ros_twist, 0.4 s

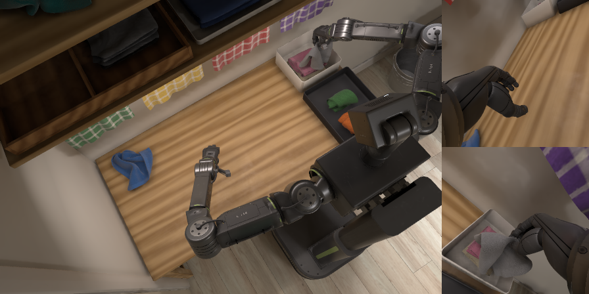R 599 -287 1031, 0 0 -100, 100 1 0, 0, tips 12 36 103, 19 48 106, 3 48 106, -11 41 102, -23 42 92. L 431 331 932, 6 -4 -100, -82 57 -7, 42, tips 12 -12 104, 18 -67 105, 3 -67 105, -10 -67 102, -23 -69 92. Base. Camera -59 452 2288, 36 -11 -93, -52 -85 -10

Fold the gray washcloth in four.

right_twist: {linear: {x: 0.000, y: -0.001, z: 0.001}, angular: {x: 0.00, y: 0.00, z: 0.00}}
right_gripper: {position: 0.000}
right_thumb: {thumb_x: 0.000, thumb_y: 0.000, thumb_z: 0.000}
right_index: {index_x: 0.000, index_y: 0.000, index_z: 0.000}
right_middle: {middle_x: 0.000, middle_y: 0.000, middle_z: 0.000}
right_ring: {ring_x: 0.000, ring_y: 0.000, ring_z: 0.000}
right_little: {little_x: 0.000, little_y: 0.000, little_z: 0.000}
left_twist: {linear: {x: 0.000, y: 0.000, z: 0.000}, angular: {x: 0.00, y: 0.00, z: 0.00}}
left_gripper: {position: 0.042}
left_thumb: {thumb_x: 0.000, thumb_y: 0.000, thumb_z: 0.000}
left_index: {index_x: 0.000, index_y: 0.000, index_z: 0.000}
left_middle: {middle_x: 0.000, middle_y: 0.000, middle_z: 0.000}
left_ring: {ring_x: 0.000, ring_y: 0.000, ring_z: 0.000}
left_little: {little_x: 0.000, little_y: 0.000, little_z: 0.000}
cmd_vel: {linear: {x: 0.000, y: 0.000}, angular: {z: 0.000}}
